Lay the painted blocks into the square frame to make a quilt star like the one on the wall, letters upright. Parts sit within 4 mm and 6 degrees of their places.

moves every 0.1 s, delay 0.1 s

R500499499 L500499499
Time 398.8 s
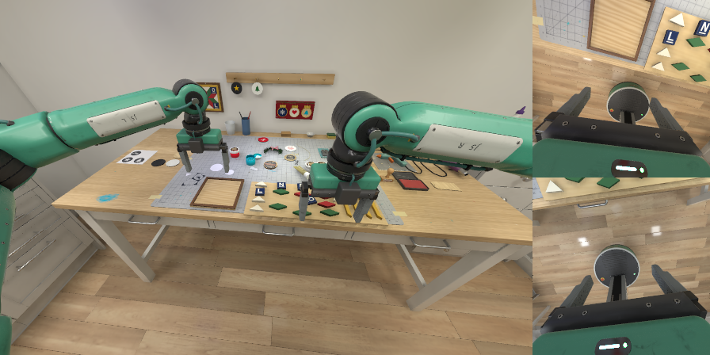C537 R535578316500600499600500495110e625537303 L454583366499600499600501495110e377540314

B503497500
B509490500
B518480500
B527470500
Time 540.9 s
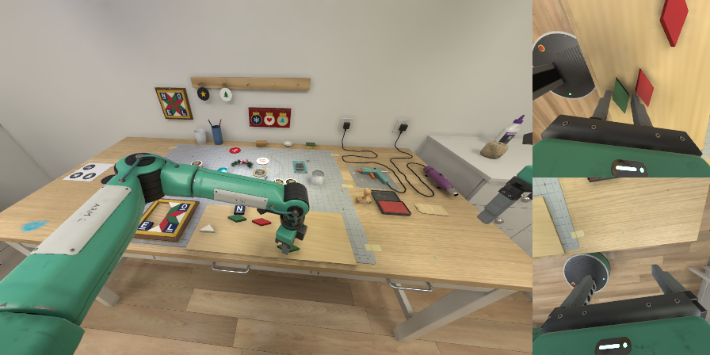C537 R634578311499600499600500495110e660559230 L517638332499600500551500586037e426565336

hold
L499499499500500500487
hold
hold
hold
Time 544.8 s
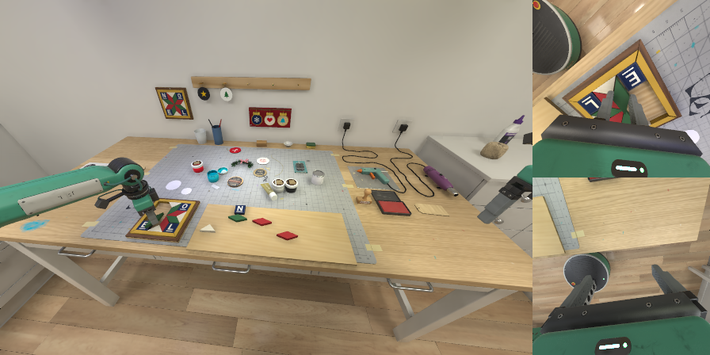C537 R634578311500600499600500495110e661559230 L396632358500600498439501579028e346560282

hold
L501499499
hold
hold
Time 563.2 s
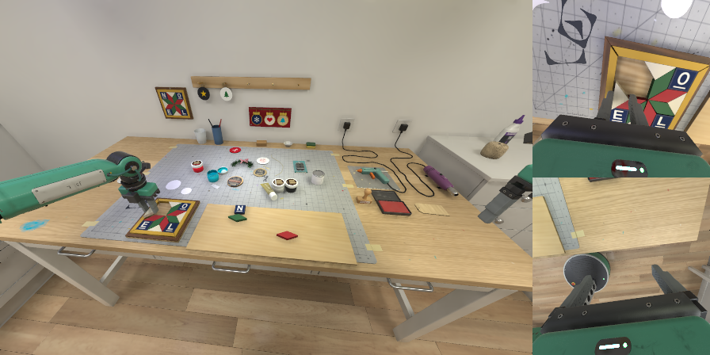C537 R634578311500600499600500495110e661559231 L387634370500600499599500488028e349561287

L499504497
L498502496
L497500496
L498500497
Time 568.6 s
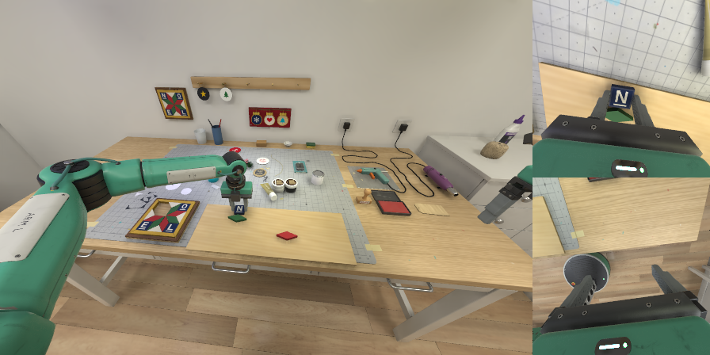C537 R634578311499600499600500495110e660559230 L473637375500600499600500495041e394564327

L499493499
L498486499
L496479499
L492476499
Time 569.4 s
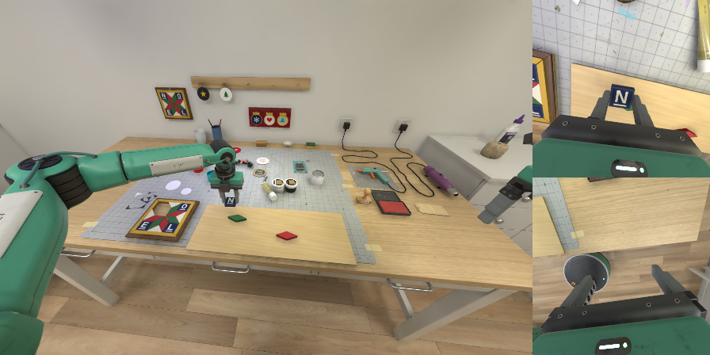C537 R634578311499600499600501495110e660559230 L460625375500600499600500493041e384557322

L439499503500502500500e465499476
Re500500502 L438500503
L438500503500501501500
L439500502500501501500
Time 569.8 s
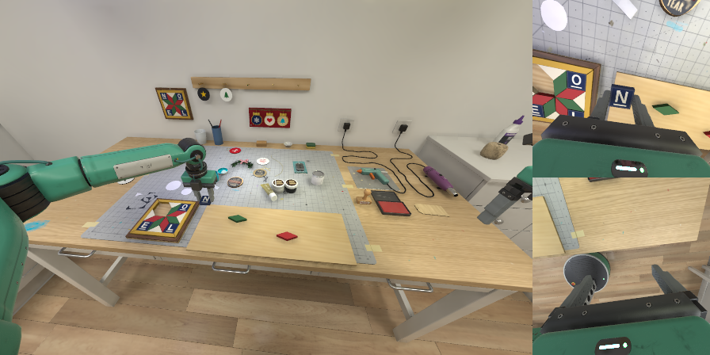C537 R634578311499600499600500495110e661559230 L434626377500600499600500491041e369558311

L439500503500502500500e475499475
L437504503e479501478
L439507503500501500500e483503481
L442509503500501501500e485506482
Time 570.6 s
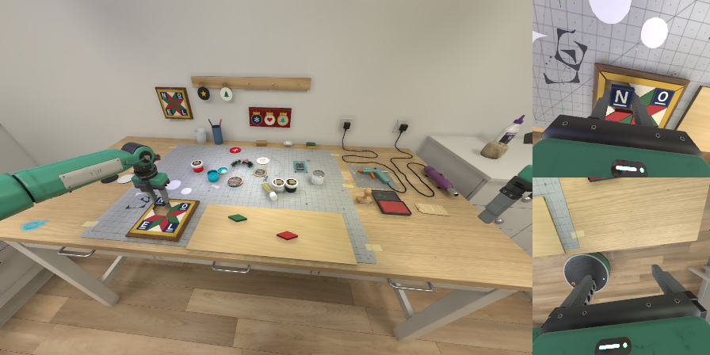C537 R634578311500600499600500495110e661559230 L391631381500600498599500488041e356560296

L496502499
hold
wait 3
L501499499
hold
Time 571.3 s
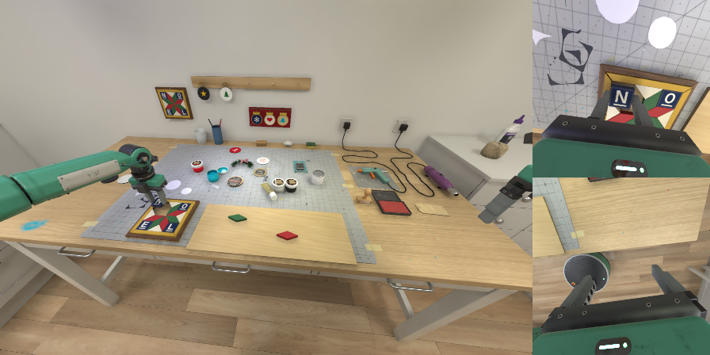C537 R634578311500600499600500495110e661559230 L390632381500600499599500488041e355560296

L501499499
hold
hold
hold
L500500499501500500500
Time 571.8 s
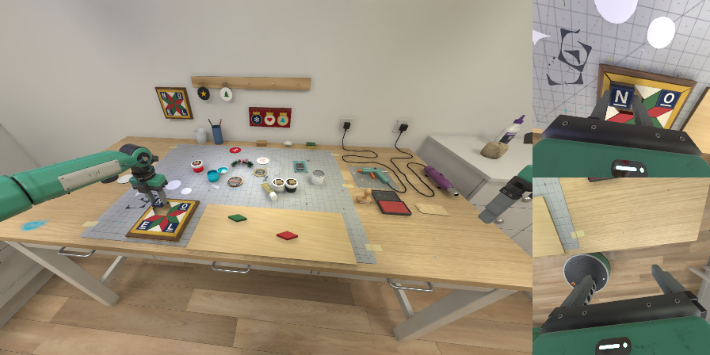C537 R634578311500600499600500495110e661559230 L390632381500600499599500488041e355560296

L500503499
L499505499
L499505499
L500504499
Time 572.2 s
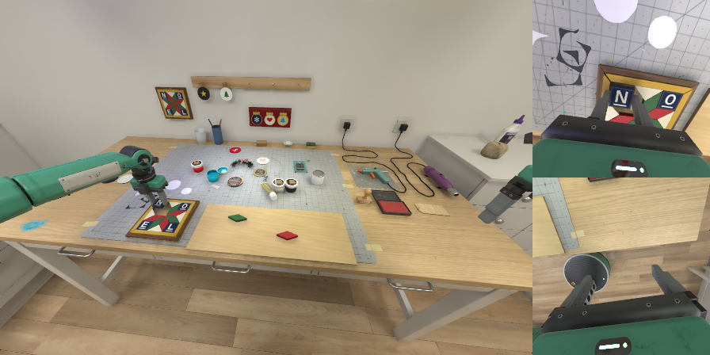C537 R634578311500600499600500495110e661559230 L390634381500600499599500488041e355561296

L500504499
L499504499
L498503500
hold
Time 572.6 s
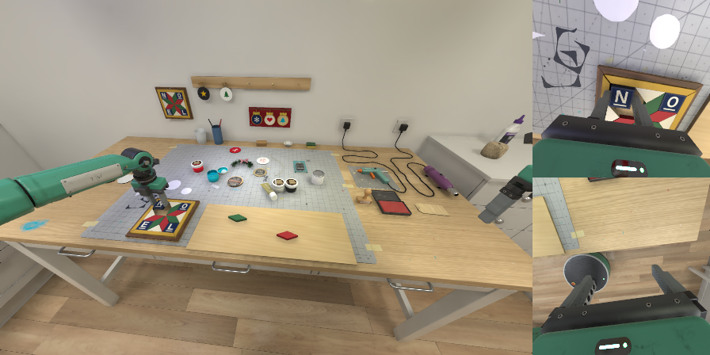C537 R634578311500600499600500495110e661559230 L390636381500600499599500488041e355562296

L499500500
L499499500
hold
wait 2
L499499499500500500510
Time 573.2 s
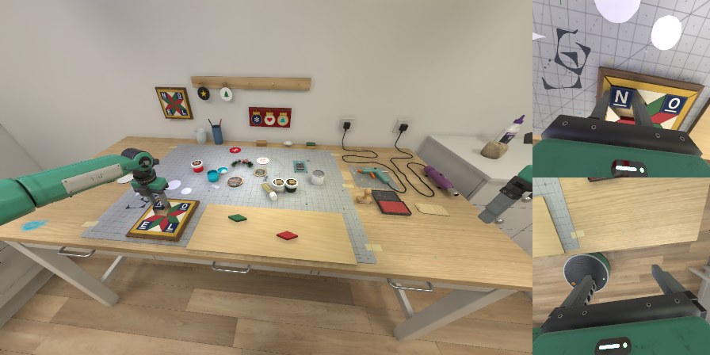C537 R634578311500600499600500495110e661559230 L390636381500600499599500488041e356562296

L499499499500500500508
hold
hold
L500496499
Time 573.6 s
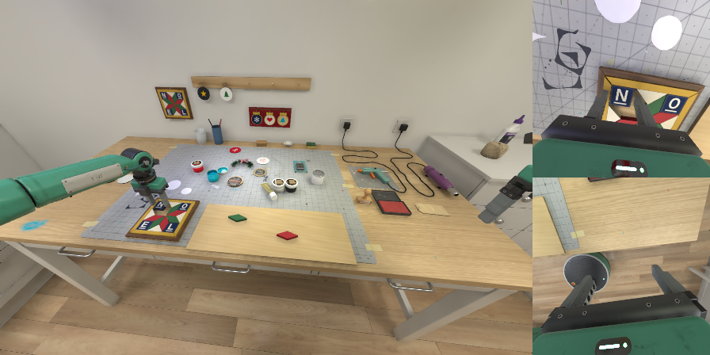C537 R634578311500600499600500495110e661559230 L390636381500600499599500488049e356562296

L501491499
L506485498500498500488
L515480496500494500500
L529479493500489500500
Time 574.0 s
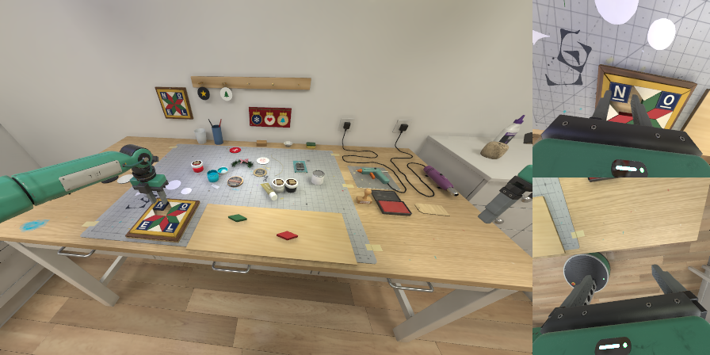C537 R634578311500600499600500495110e661559230 L393631381500600499600500492037e356560296

L543482490500483500500
L555488488500478500500e512493515
L562494487500475500500e515494518
L565498486500474500500e519497522
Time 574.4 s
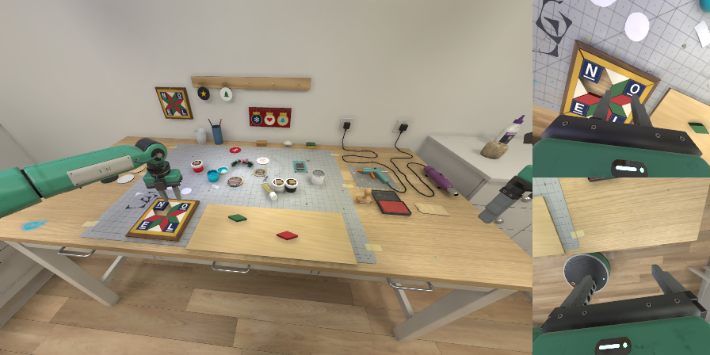C537 R634577311500600499600500495110e661559231 L415625376499600500598501522037e360557301

L564500486500474500500e523498525
L565501486500473499500
L564503486500473499500
L564506486500474499500
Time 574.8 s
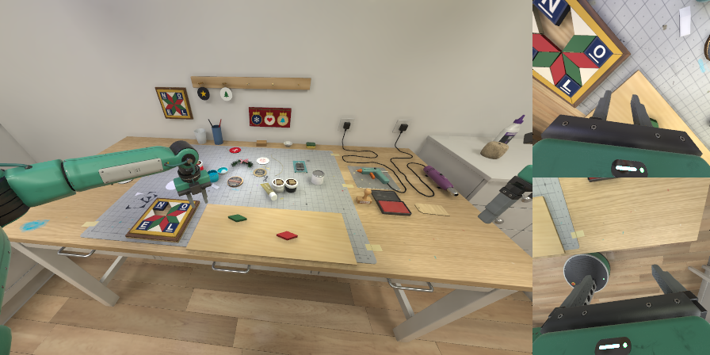C537 R634578311500600499600500495110e660559230 L443626370499600500582501558037e371557312

L563509486500474500500
L556511488500477500500
L545511490500481499500e531505520
L530510492500487499500e521504513
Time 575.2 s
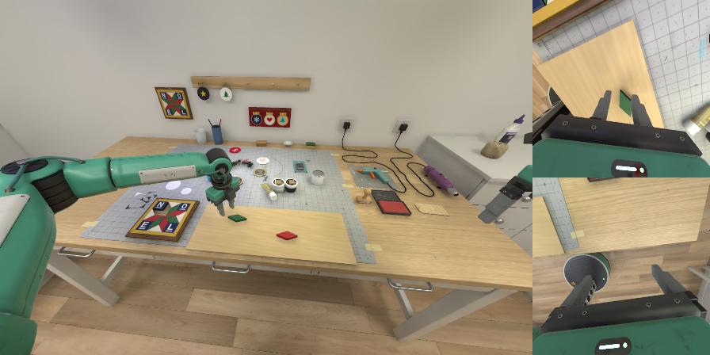C537 R634578311499600499600500495110e660559230 L467631365499600499558501582037e385559323

L516507495500493499500e513503507
L506504498501497499500
hold
hold
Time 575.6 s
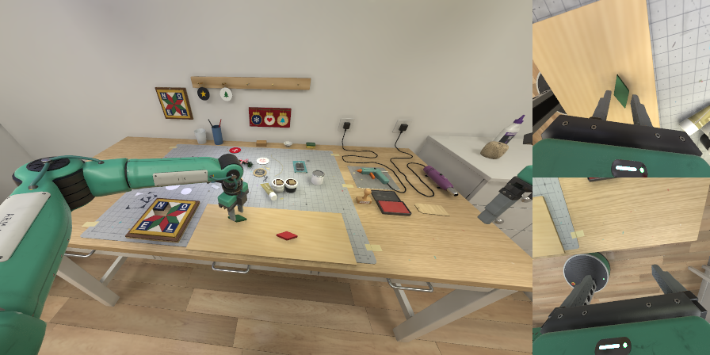C537 R634578311500600499600500495110e660559230 L472633364500600500552500585037e389560324

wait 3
L498500499
hold
L498499499
hold
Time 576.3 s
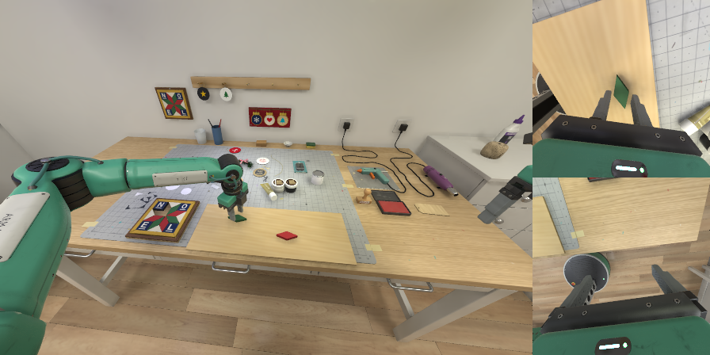C537 R634578311499600499600500495110e660559230 L471633364500600500552500585037e388560324

hold
L499504499
L499509499
L499510499
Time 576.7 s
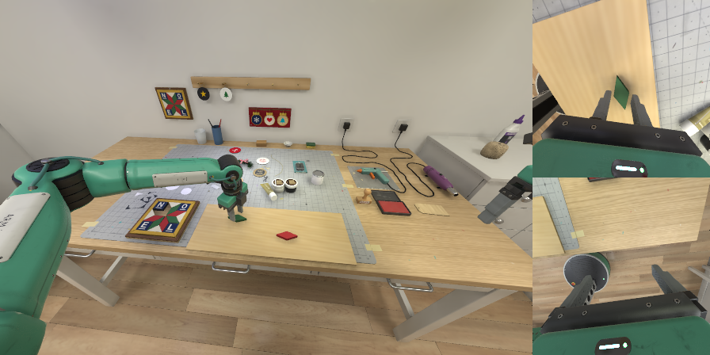C537 R634578311499600499600500495110e660559230 L471635364499600500552500585037e388561324

L499507499
L499503499
hold
L499500500500500500487
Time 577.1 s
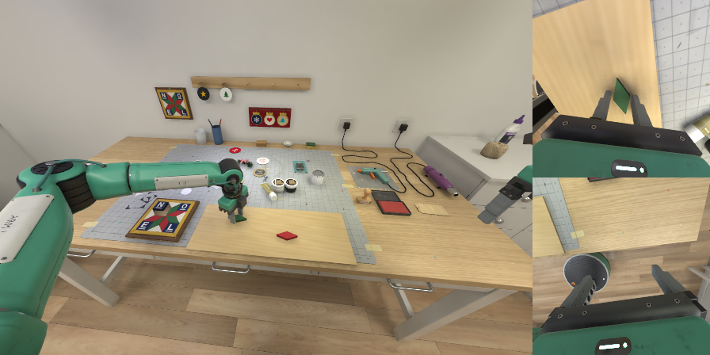C537 R634578311499600499600500495110e660559230 L471637363499600500552500585037e388562324

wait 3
L499499499500500500495
hold
hold
L500493499
L499487499
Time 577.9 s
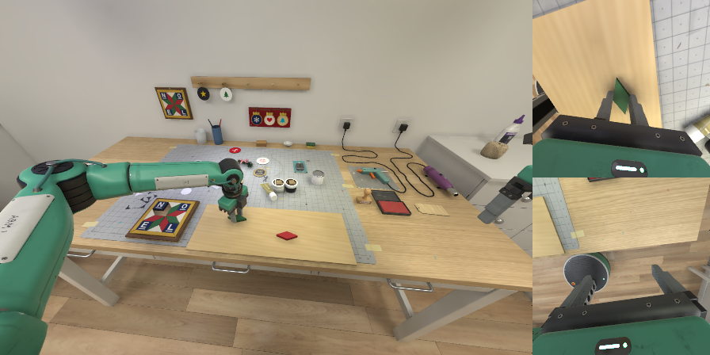C537 R634578311499600499600500495110e660559230 L471637364499600500552501585028e389562324

L496480499
L491476499
L478478501500503500500
L464484502500505500500
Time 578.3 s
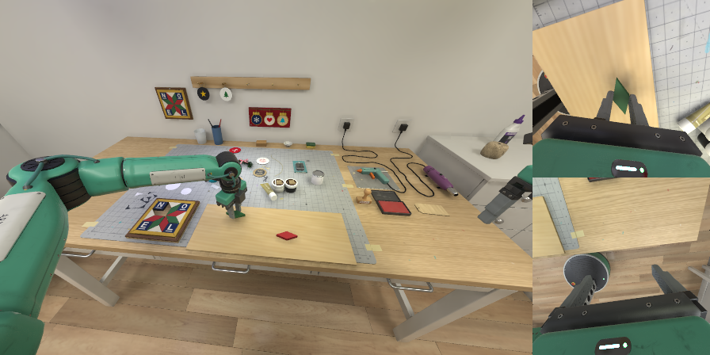C537 R634578311499600499600501495110e660559230 L469629364499600500552500585028e384558322

L448491503500507500500
L437496505500508500500
L432499505500509500500e463499469
L429500505500509500500e466497468
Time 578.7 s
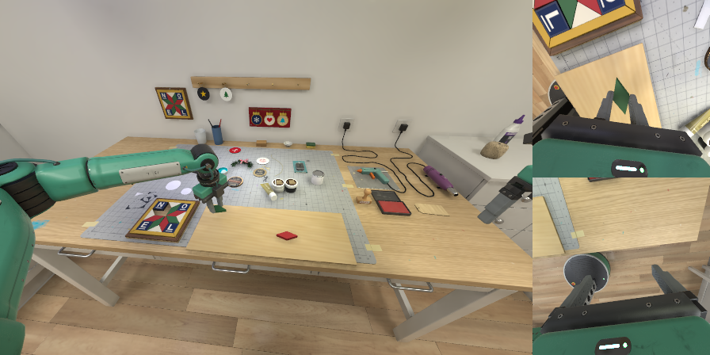C537 R634578311499600499600500495110e660559230 L446626366500600500562500579028e368557310

L430501505500509500500
L430504506500509500500
L432507506500509501500
L434509505500508501500
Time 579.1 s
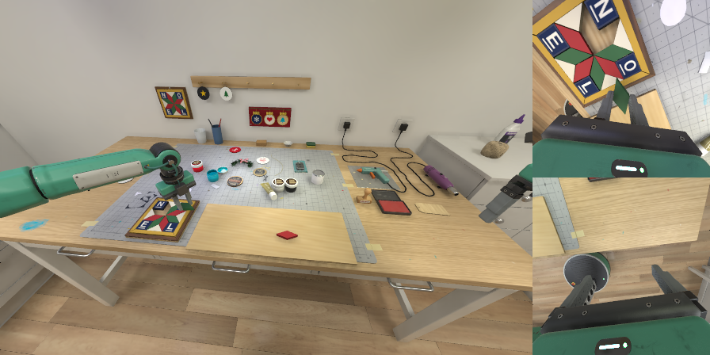C537 R634577311499600499600500495110e660559231 L416626370500600500572500570028e356558296

L444510504500507501500
L457510503500506500500e492502488
L474507502500504500500
L487505500
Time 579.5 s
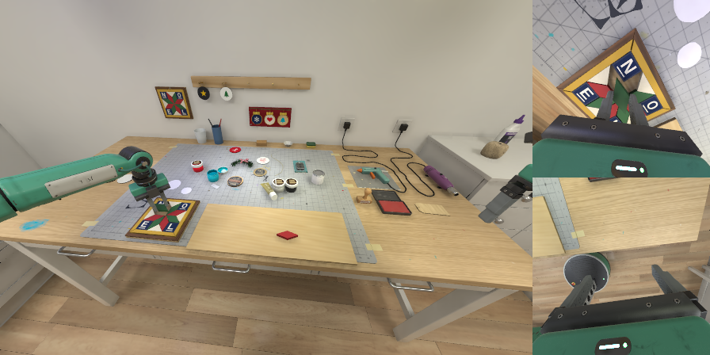C537 R634578311500600499600500495110e661559230 L394631372500600499578501562028e351560290

L496502499
hold
hold
hold
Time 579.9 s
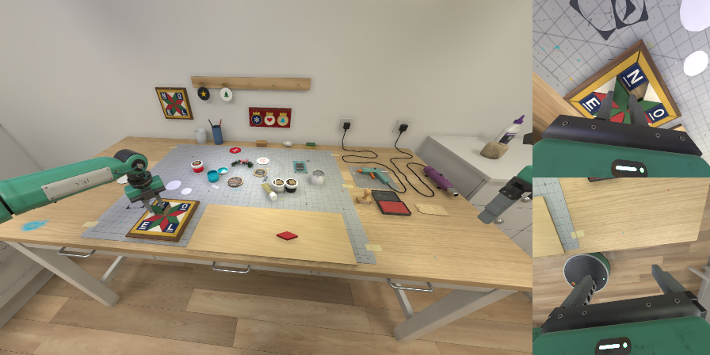C537 R634578311500600499600500495110e661559230 L392632372500600499579501562028e351560290

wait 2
L501500500
hold
L501499499
hold
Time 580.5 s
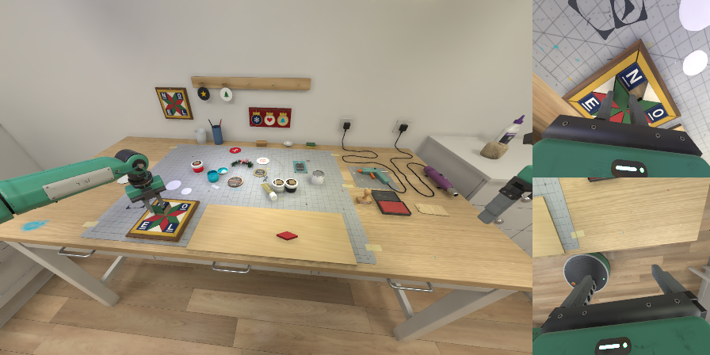C537 R634578311500600499600500495110e661559230 L392633372500600499579501562028e351560290

hold
hold
L500501499
L500503499
L499504499
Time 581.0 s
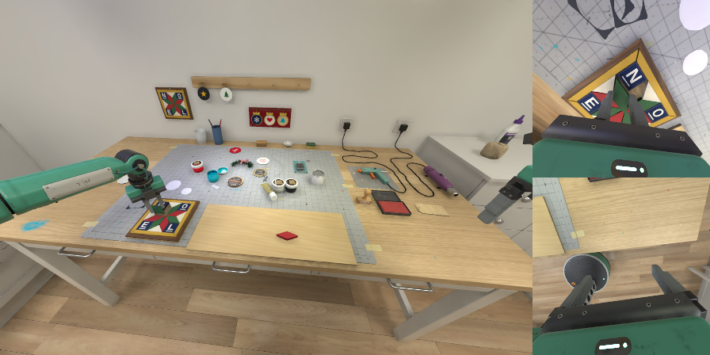C537 R634578311500600499600500495110e661559230 L393633372500600499579501562028e351560290

L499504499
L500505499
L500505499
L499504499
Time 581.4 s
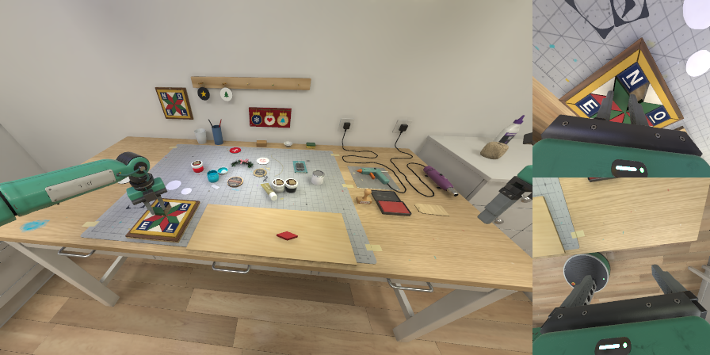C537 R634578311500600499600500495110e661559230 L392636372500600499579501562028e351561290

L499502499
hold
L499500499
hold
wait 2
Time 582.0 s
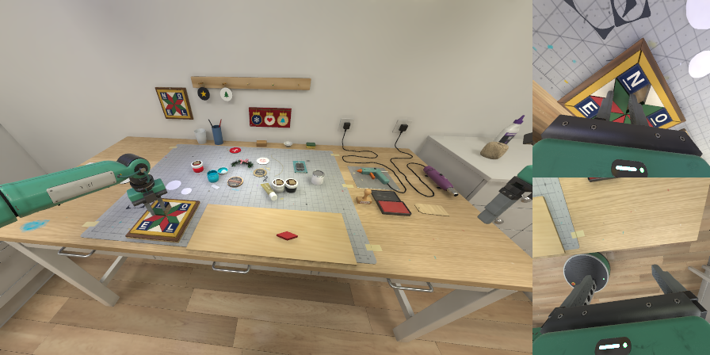C537 R634578311500600499600500495110e661559230 L392636372500600499579501562028e351562290

L500499499500500500510
L500499499500500500508
hold
hold
L500496499
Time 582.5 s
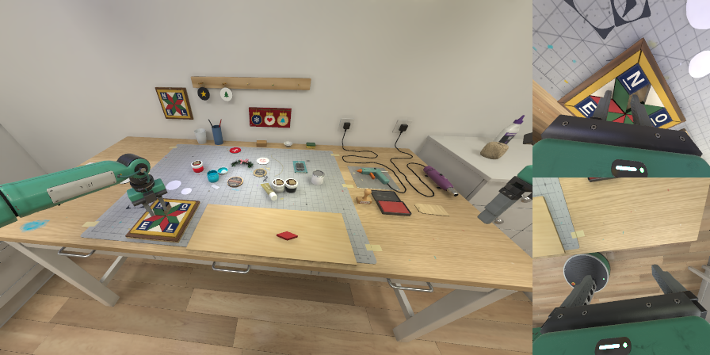C537 R634578311500600499600500495110e661559230 L392636372500600499579501562036e351562290

L500491499
L506485497
L515479495500499500500
L529478493500497500500
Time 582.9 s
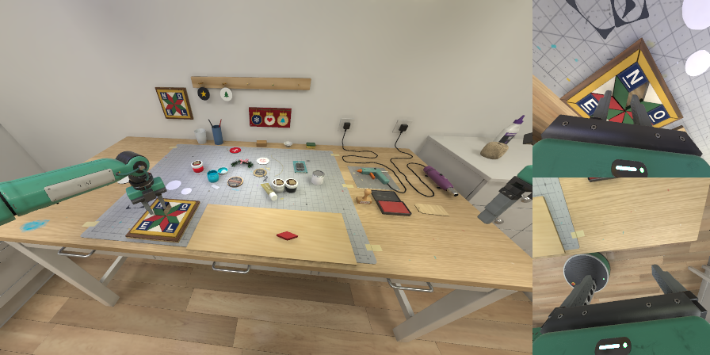C537 R634578311500600499600500495110e661559230 L394632371500600499579501562036e351560290

L544482490500496500500
L555489488500495500500e514493520
L562495486500494500500
L565498485500493500500
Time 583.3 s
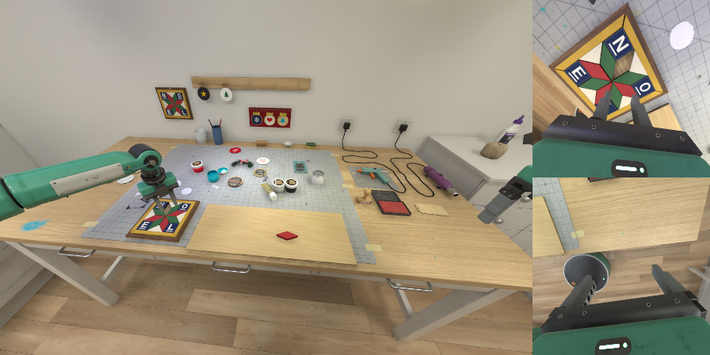C537 R634578311500600499600500495110e661559230 L418626366499600499573501568036e356557297

L565500485500494500500
L565500485500494500500e529499532
L565499485500494499500e532497532
L565499485500494499500e537496533
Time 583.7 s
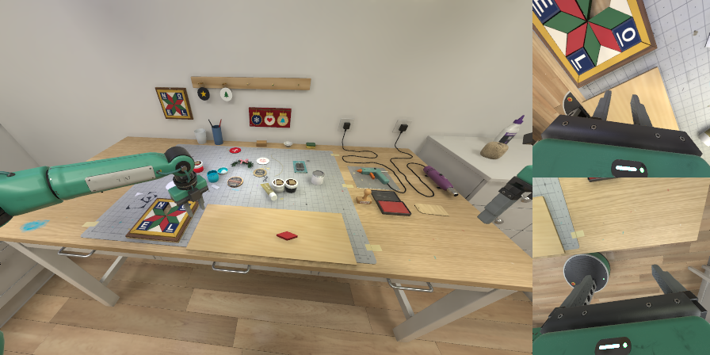C537 R634578311500600499600500495110e660559230 L442626361499600499567501574036e368557310

L565499485500493499500e541499533
L565499485500493500500
L565499485500494500500
L565501485500494499500
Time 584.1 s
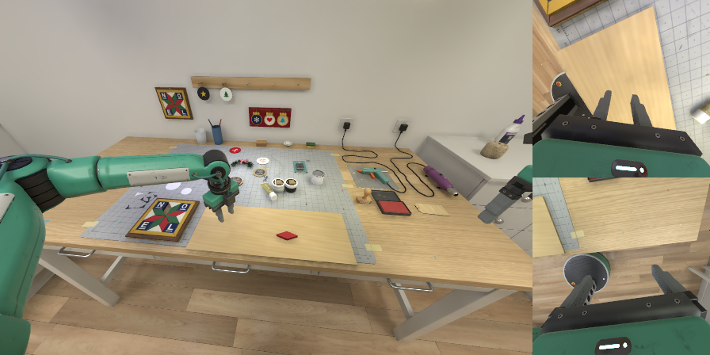C537 R634578311500600499600500495110e660559230 L471626354499600499560501580036e387556324

L565503485501494499500
L563506486501494499500e556504522
L562509486500494499500e557505518
Re500500502 L556511487500494499500
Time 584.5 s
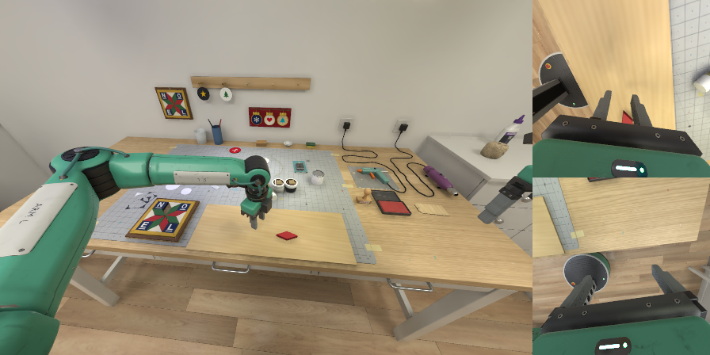C537 R634578311500600499600500495110e660559231 L499628348499600500552501585036e411558333

L546511489500495500500
L531509492
L516508494500498499500
L506503498
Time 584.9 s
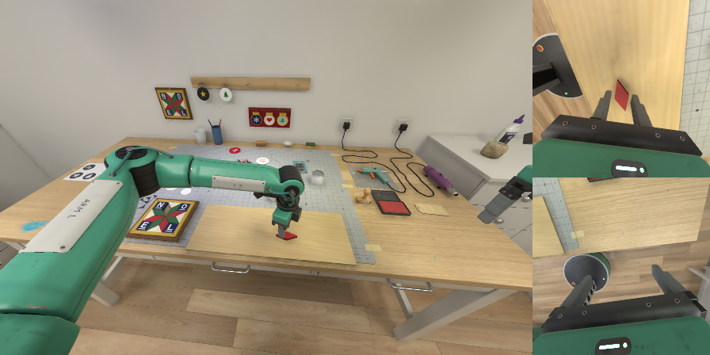C537 R634578311499600499600500495110e660559230 L516633343499600499547501588036e425561336

hold
hold
hold
hold
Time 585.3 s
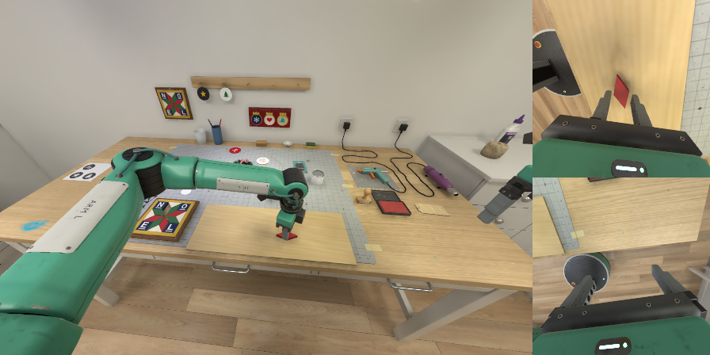C537 R634578311499600499600500495110e660559230 L518633343499600500546501589036e426561336

hold
L498500499
hold
L498499499
hold
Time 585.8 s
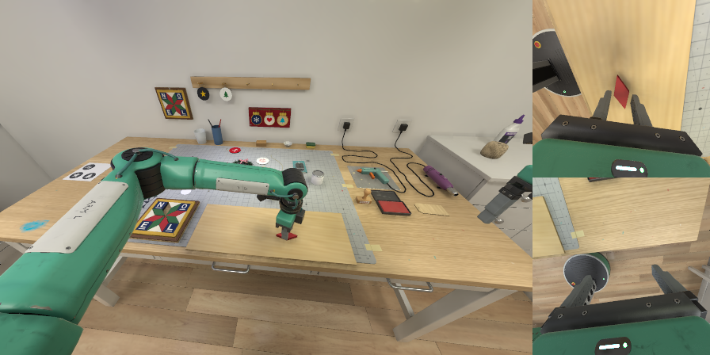C537 R634578311499600499600500495110e660559230 L517633343500600500546501589036e426561336

hold
L499504499
L499508499
L499509499
L499507499
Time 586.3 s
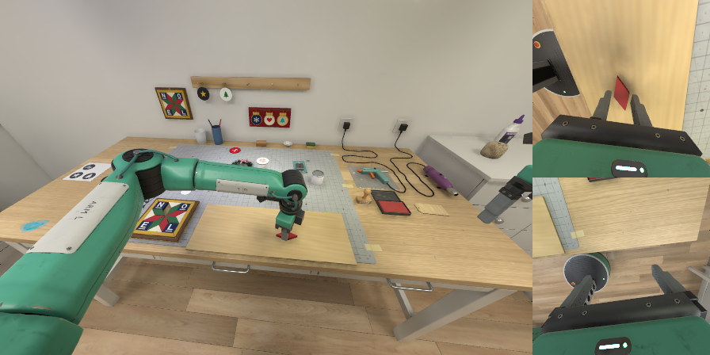C537 R634578311499600499600500495110e660559230 L517636343500600500546501589036e426563336

L499504499
hold
hold
L499499499501500500487
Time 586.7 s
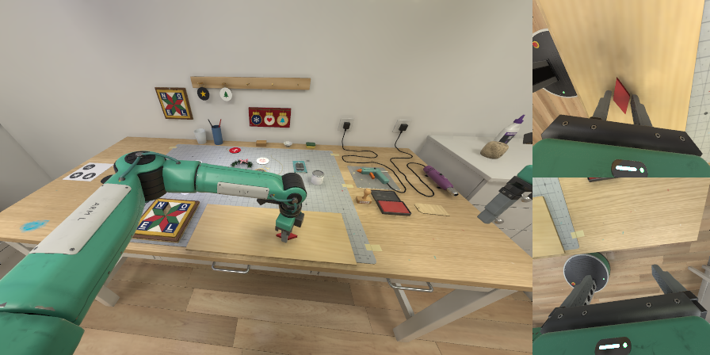C537 R634578311499600499600500495110e660559230 L517637343500600500546501589036e426563336

hold
hold
hold
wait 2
L499493499
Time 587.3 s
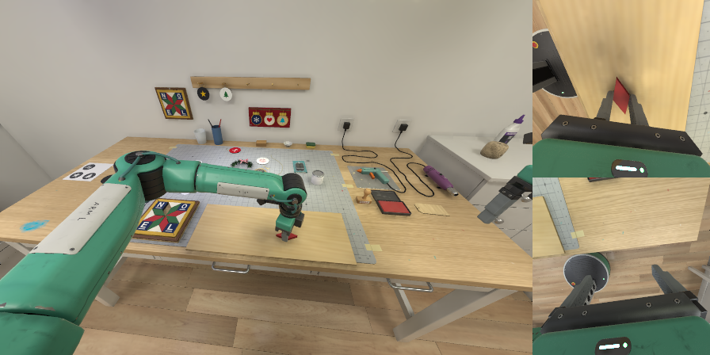C537 R634578311499600499600500495110e660559230 L517637343499600500546500589028e426563336

L499486499
L496479500500499500500
L491476501499497500500
L479478504499491500500
